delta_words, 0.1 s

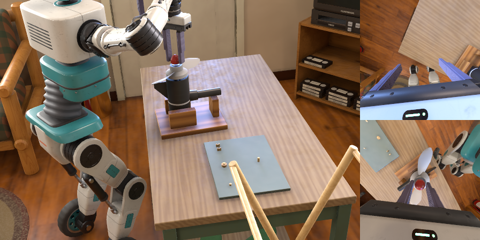R -67 654 1490, 0 100 0, -83 0 55, 42. L -168 645 1881, 0 100 0, 67 0 -74, 128. Base. Camera 924, -4 52 85, 100 8 0

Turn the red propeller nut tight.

R ccw 25 L right 0 B500500500
